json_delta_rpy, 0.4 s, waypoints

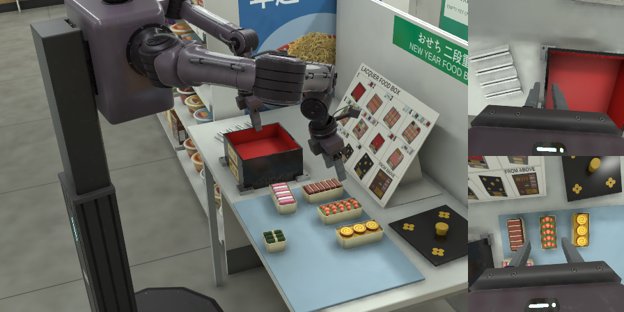R 466 -334 162, 26 -5 -96, -18 -98 1, 62. L 472 89 115, 15 -3 -99, -19 -98 0, 24. Base. Camera -360 -1399 980, 39 78 -50, 88 -48 -6

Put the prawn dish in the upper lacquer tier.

{"right": {"position": {"x": 6.5, "y": -6.6, "z": -52.1}, "rotation": {"roll": 2.6, "pitch": 13.1, "yaw": 0.2}}, "left": {"position": {"x": -22.1, "y": 43.1, "z": 44.3}, "rotation": {"roll": -0.3, "pitch": -2.8, "yaw": -13.5}, "grip": 0.24}, "base": {"forward": -0.1, "left": -0.2, "turn_left": 0.0}}
